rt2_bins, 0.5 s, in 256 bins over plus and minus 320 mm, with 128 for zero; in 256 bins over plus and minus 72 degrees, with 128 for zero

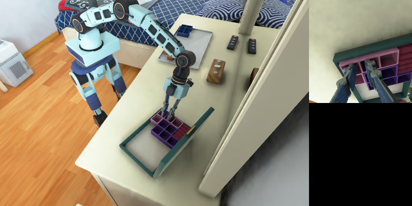R 700 -36 41, 3 -38 -93, 100 5 1, 22. Base. Camera 1042 -460 765, -46 46 -76, 71 70 -1

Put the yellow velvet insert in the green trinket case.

0 128 128 136 128 128 128 214 128 128 128
